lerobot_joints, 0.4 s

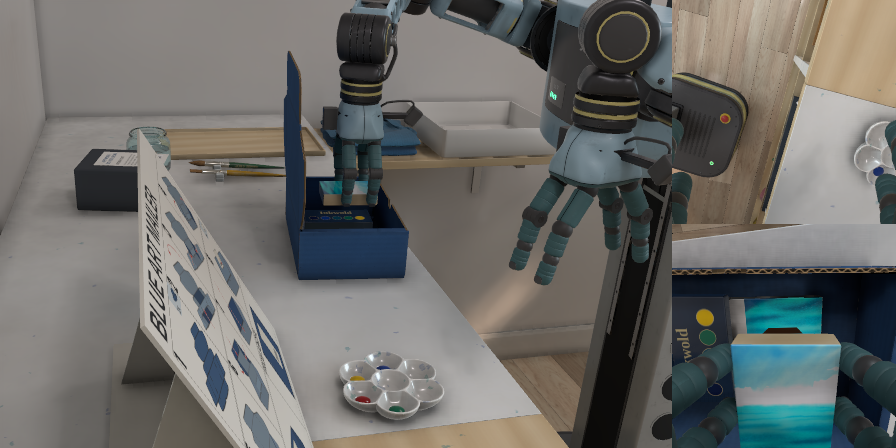R joints 110 2 -110 78 -66 77 160, 461 53 109, 0 0 -100, 0 100 0, 52, tips 19 -33 130, 19 35 131, -19 35 131, -19 -33 131. L joints 109 107 -87 127 -83 111 40, 295 440 177, -1 3 -100, 94 34 0, 112, tips 18 66 131, 19 -66 131, -19 -66 131, -19 67 131. Torso joints 638. Base. Camera 657 1097 486, -15 -91 -38, -99 14 5
{"right_j1.pos": 109.8, "right_j2.pos": 2.2, "right_j3.pos": -109.8, "right_j4.pos": 78.3, "right_j5.pos": -66.3, "right_j6.pos": 76.7, "right_j7.pos": 159.9, "right_grip.pos": 46, "right_thumb_x.pos": 18.6, "right_thumb_y.pos": -32.9, "right_thumb_z.pos": 130.5, "right_index_x.pos": 18.6, "right_index_y.pos": 35.2, "right_index_z.pos": 130.9, "right_middle_x.pos": -18.6, "right_middle_y.pos": 34.9, "right_middle_z.pos": 130.7, "right_ring_x.pos": -18.6, "right_ring_y.pos": -33.3, "right_ring_z.pos": 130.9, "left_j1.pos": 109.3, "left_j2.pos": 107.2, "left_j3.pos": -87.2, "left_j4.pos": 126.7, "left_j5.pos": -83.2, "left_j6.pos": 111.2, "left_j7.pos": 40.4, "left_grip.pos": 100, "left_thumb_x.pos": 18.2, "left_thumb_y.pos": 66.5, "left_thumb_z.pos": 131.5, "left_index_x.pos": 18.6, "left_index_y.pos": -66.1, "left_index_z.pos": 131.1, "left_middle_x.pos": -18.6, "left_middle_y.pos": -66.3, "left_middle_z.pos": 131.3, "left_ring_x.pos": -18.6, "left_ring_y.pos": 66.5, "left_ring_z.pos": 131.2, "t1.pos": 637.8, "forward.pos": 0.0, "left.pos": 0.0, "turn_left.pos": 0.0}

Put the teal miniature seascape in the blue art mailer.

{"right_j1.pos": 103.5, "right_j2.pos": -0.2, "right_j3.pos": -113.9, "right_j4.pos": 76.6, "right_j5.pos": -70.4, "right_j6.pos": 70.1, "right_j7.pos": 160.7, "right_grip.pos": 33, "right_thumb_x.pos": 18.6, "right_thumb_y.pos": -15.1, "right_thumb_z.pos": 126.6, "right_index_x.pos": 18.6, "right_index_y.pos": 7.8, "right_index_z.pos": 124.1, "right_middle_x.pos": -18.6, "right_middle_y.pos": 7.8, "right_middle_z.pos": 123.7, "right_ring_x.pos": -18.6, "right_ring_y.pos": -6.9, "right_ring_z.pos": 123.6, "left_j1.pos": 109.3, "left_j2.pos": 107.2, "left_j3.pos": -87.2, "left_j4.pos": 126.7, "left_j5.pos": -83.2, "left_j6.pos": 111.2, "left_j7.pos": 40.5, "left_grip.pos": 100, "left_thumb_x.pos": 18.2, "left_thumb_y.pos": 66.4, "left_thumb_z.pos": 131.5, "left_index_x.pos": 18.6, "left_index_y.pos": -66.0, "left_index_z.pos": 131.2, "left_middle_x.pos": -18.6, "left_middle_y.pos": -66.2, "left_middle_z.pos": 131.3, "left_ring_x.pos": -18.6, "left_ring_y.pos": 66.4, "left_ring_z.pos": 131.2, "t1.pos": 637.9, "forward.pos": 0.0, "left.pos": -0.1, "turn_left.pos": 0.0}
